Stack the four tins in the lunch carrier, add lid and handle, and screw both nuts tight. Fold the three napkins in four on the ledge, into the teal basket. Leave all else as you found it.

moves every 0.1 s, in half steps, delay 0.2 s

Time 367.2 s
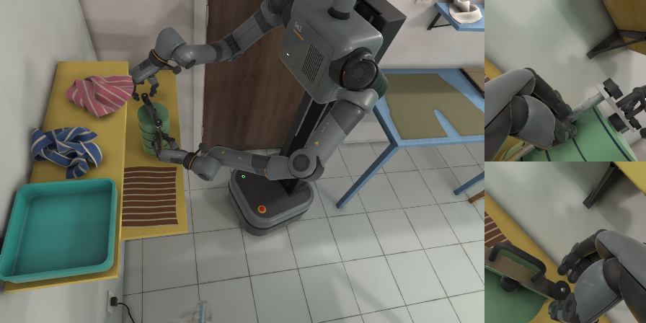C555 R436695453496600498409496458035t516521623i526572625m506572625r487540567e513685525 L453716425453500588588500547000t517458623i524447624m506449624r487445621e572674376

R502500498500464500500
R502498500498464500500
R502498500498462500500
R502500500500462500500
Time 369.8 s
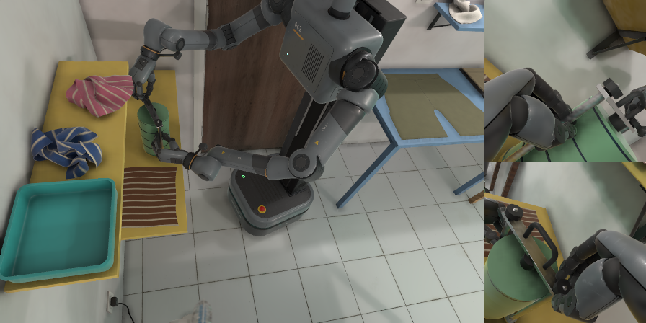C555 R437695453498600497444496418017t516529623i525563625m506562624r487540563e508680534 L453716425453500588588500547000t517458623i524447625m506449624r487445621e572674376

R502498500500536502500
R500498500500536502500r500501497
R500498500500538500500
R500498500500538500500
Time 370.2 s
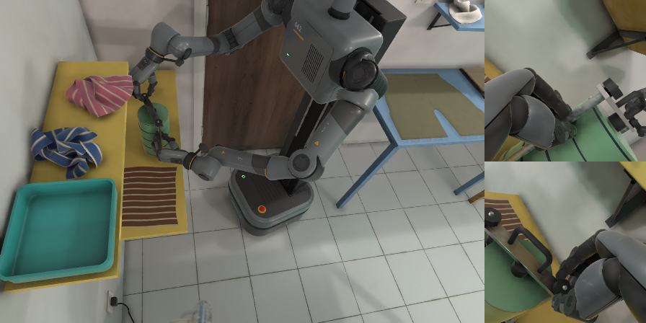C555 R437695453497600497421495439016t516530623i525563625m506562624r487541559e512683531 L453716425453500588588500547000t517458623i524447625m506449624r487445621e572675376

R500498500500536500500i499489496r500501499
R500498500502536500500
R500498502502538500500
R500498502500538500500
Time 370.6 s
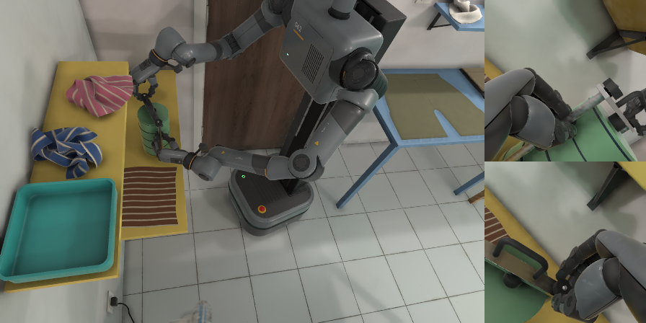C555 R436695453496600498407496463016t516529623i525563625m506562624r487542557e513685526 L453716425453500588588500547000t517458623i524447625m506449624r487445621e572675376

R502498502500538500500
R502496502502538500500
R500496502502536500500
R500498502500536502500
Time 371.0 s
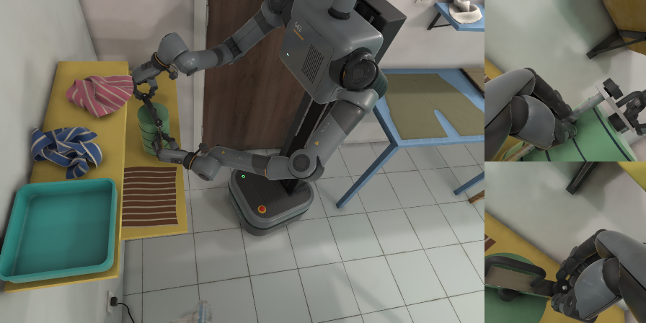C555 R436695453496600499400496491016t516529623i525563625m506562624r487542557e513686520 L453716425453500588588500547000t517458623i524447624m506449624r487445621e572675376

R502496502500538502500
R502496504500538500500
R500496504500538500500
R500496502502536500500
